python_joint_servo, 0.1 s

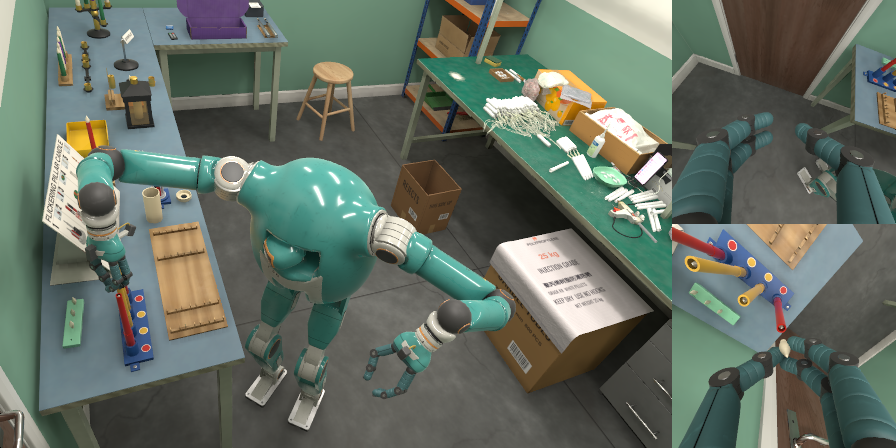R joints 84 83 -36 108 -80 103 140, 469 -307 312, 13 7 -99, 3 100 7, 0, tips 0 -9 145, 12 12 147, -12 2 144. L joints 1 71 45 132 -82 78 -84, 387 339 277, 53 -44 -73, -51 -85 14, 24, tips 0 21 145, 12 -20 146, -12 -20 146. Torso joints 436. Base. Camera 989 353 1260, -71 -20 -67, -40 91 14
right.servo_j([1.475, 1.456, -0.636, 1.879, -1.397, 1.801, 2.439])
right.gripper.move(0.000)
right.move_thumb(0.000, -0.009, 0.145)
right.move_index(0.012, 0.012, 0.147)
right.move_middle(-0.012, 0.002, 0.144)
left.servo_j([0.016, 1.243, 0.789, 2.306, -1.430, 1.361, -1.462])
left.gripper.move(0.024)
left.move_thumb(0.000, 0.021, 0.145)
left.move_index(0.012, -0.020, 0.146)
left.move_middle(-0.012, -0.020, 0.146)
torso.move(0.436)
base.move(0.000, 0.000, 0.000)

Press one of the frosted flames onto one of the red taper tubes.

right.servo_j([1.462, 1.459, -0.638, 1.888, -1.404, 1.787, 2.440])
right.move_thumb(0.000, -0.001, 0.141)
right.move_index(0.012, 0.001, 0.143)
left.servo_j([0.016, 1.241, 0.790, 2.305, -1.429, 1.362, -1.464])
